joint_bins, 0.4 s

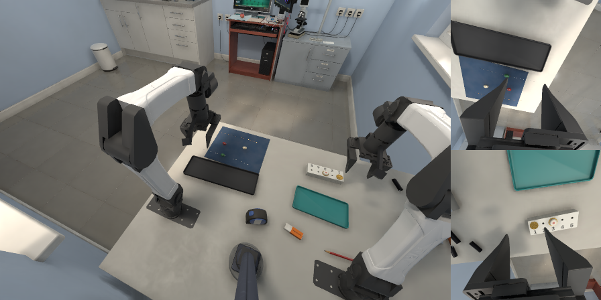R joints 3 24 77 79 90 0, 395 -284 114, 0 0 -100, -4 100 0, 68. L joints 3 -6 101 82 90 7, 271 282 162, 6 -1 -100, -7 100 -1, 67. Camera -89 29 641, 59 24 -77, 38 -93 0

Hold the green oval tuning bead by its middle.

173 101 159 98 143 123 197 128 141 133 113 128 184 193
